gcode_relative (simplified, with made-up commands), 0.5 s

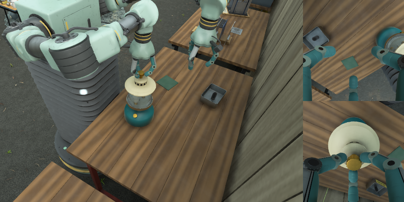R 414 -23 284, 0 0 -100, 11 99 0, 29, tips 0 -22 146, 20 11 147, -20 11 147. L 602 100 338, 0 0 -100, -21 -98 0, 72, tips 0 44 147, 38 -22 146, -38 -22 146. Base. Camera 708 -573 790, -26 63 -73, 88 46 7

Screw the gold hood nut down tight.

T1 G91 G1 X-0.6 Y-0.4 Z-0.3 A0.0 B0.1 C57.9 S33.8
T1 M100 (index) 0.5 1.1 0.0
T2 G91 G1 X0.0 Y0.0 Z0.0 A0.0 B0.0 C0.0 S73.0
